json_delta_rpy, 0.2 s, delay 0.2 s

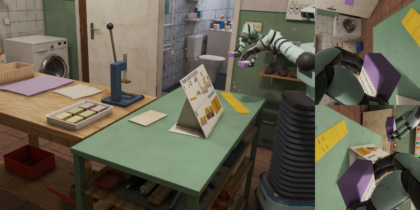R 498 -191 1134, 59 0 -81, 0 100 0, 48, tips 14 8 105, 18 69 105, 4 69 105. L 499 101 1134, 46 21 -86, -42 91 0, 48, tips 14 -9 105, 17 -70 105, 3 -70 105. Base. Camera 1014 1881 1504, -1 -94 -34, -100 -1 3

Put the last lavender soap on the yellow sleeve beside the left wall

{"right": {"grip": 0.42}, "left": {"position": {"x": 0.1, "y": 0.3, "z": -0.1}, "grip": 0.41}, "base": {"forward": 0.7, "left": -25.0, "turn_left": 2.3}}
